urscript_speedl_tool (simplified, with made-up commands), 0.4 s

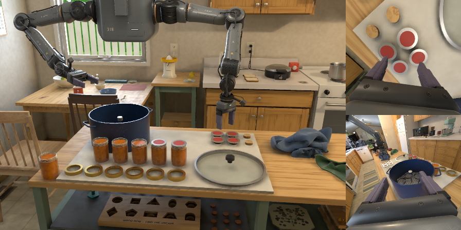R -436 392 1567, 82 21 -53, -54 0 -84, 84. L 260 570 1423, 0 100 1, -76 1 -65, 80. Base. Camera 665, 0 34 94, 100 0 0

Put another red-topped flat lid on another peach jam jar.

right: speedl(in_tool([0.000, 0.000, 0.000, 0.00, 0.00, 0.00]), a=5)
right: rq_move(27)
left: speedl(in_tool([0.007, -0.130, 0.049, 0.00, 0.00, 0.00]), a=5)
left: rq_move(38)
set_base([0.000, 0.000, 0.000])
